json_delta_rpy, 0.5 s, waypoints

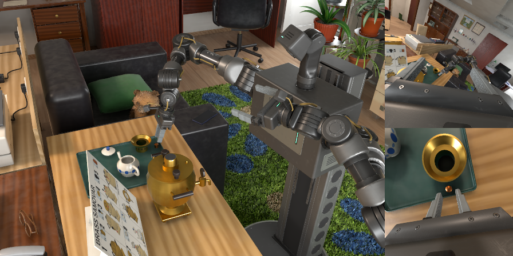R 389 -475 57, 26 -6 -96, -23 -97 0, 32. L 361 59 504, 25 -97 -7, -93 -26 28, 110. Base. Camera 1052 829 1094, -45 -70 -56, -84 54 1

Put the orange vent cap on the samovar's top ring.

{"right": {"position": {"x": 8.7, "y": -2.5, "z": -33.8}, "rotation": {"roll": 0.0, "pitch": -0.3, "yaw": 0.3}, "grip": 0.30}, "left": {"position": {"x": 0.3, "y": 0.9, "z": -0.4}}}
